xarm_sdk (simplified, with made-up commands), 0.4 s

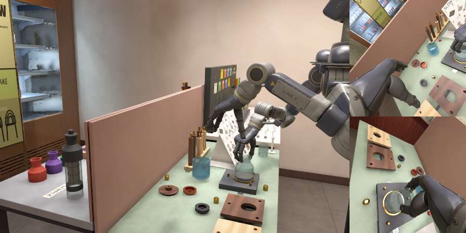R 385 57 127, 0 1 -100, 62 79 0, 44, tips 15 18 124, 24 77 125, 6 77 125, -10 43 56, -22 42 51. L 420 341 312, 0 0 -100, -92 39 0, 96, tips 15 12 123, 21 -106 124, 4 -106 125, -13 -107 122, -28 -104 102. Base. Camera 263 1254 559, 35 -91 -21, -93 -36 1
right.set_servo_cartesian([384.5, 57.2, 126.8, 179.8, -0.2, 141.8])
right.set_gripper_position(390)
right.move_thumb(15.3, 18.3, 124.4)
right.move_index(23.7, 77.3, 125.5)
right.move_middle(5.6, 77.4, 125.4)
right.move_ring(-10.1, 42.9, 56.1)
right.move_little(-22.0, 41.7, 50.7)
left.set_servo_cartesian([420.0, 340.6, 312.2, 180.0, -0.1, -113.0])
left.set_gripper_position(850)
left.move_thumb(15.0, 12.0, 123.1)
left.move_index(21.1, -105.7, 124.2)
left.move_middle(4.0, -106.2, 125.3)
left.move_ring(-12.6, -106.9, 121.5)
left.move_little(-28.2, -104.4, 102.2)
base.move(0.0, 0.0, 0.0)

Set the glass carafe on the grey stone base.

right.set_servo_cartesian([385.1, 56.5, 114.0, 179.8, -0.1, 141.9])
right.set_gripper_position(255)
right.move_thumb(16.3, 33.4, 121.4)
right.move_index(22.8, 69.4, 124.4)
right.move_middle(5.7, 68.6, 123.3)
right.move_ring(-10.6, 42.2, 55.8)
right.move_little(-21.6, 41.7, 50.6)
left.set_servo_cartesian([420.1, 340.6, 312.2, 180.0, 0.0, -113.0])
